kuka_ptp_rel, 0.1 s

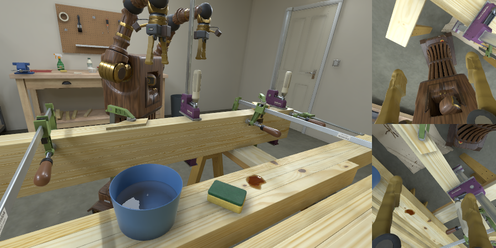R joints 170 -18 -41 105 20 -79 -38, 338 -361 1158, 0 -1 -100, 11 99 -1, 100. L joints 156 -12 37 64 -6 -89 38, 430 -27 1180, 0 0 -100, 0 -100 0, 100. Torso joints 326. Camera 668 -1054 1187, -26 90 -34, 95 30 6

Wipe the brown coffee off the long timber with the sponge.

R: PTP_REL {A1 -1.15, A2 2.07, A3 1.22, A4 -0.78, A5 -0.31, A6 2.41, A7 4.92}
L: PTP_REL {A1 0.00, A2 0.00, A3 0.00, A4 -0.05, A5 0.00, A6 -0.05, A7 -0.01}
